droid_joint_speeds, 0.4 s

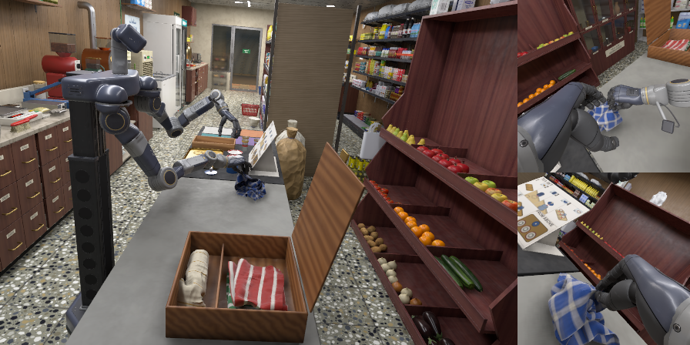R joints -23 38 -42 60 -32 -28 59, 568 239 125, 51 35 -79, 65 45 61, 0, tips 16 36 125, 21 49 125, 4 47 126, -12 47 122, -27 75 109. L joints 70 58 -46 90 89 -94 -10, 466 321 293, -10 -42 -90, -91 41 -9, 70, tips 14 -4 124, 21 -89 126, 4 -89 126, -12 -90 122, -28 -91 108. Torso joints 629. Base. Camera 590 -1517 745, 3 94 -33, 100 0 8

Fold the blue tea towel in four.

[0.07, 0.00, -0.04, 0.12, 0.18, -0.07, -0.14, 1.00, 0.000, 0.000, 0.000, 0.000, 0.000, 0.000, 0.000, 0.000, 0.000, 0.000, 0.000, 0.000, 0.000, -0.003, 0.000, 0.00, -0.01, 0.00, 0.00, 0.00, 0.00, 0.03, 0.27, 0.000, 0.000, 0.000, 0.000, 0.000, 0.000, 0.000, 0.000, 0.000, 0.000, 0.000, 0.000, 0.000, 0.000, 0.000, 0.000, 0.000, 0.000, 0.000]
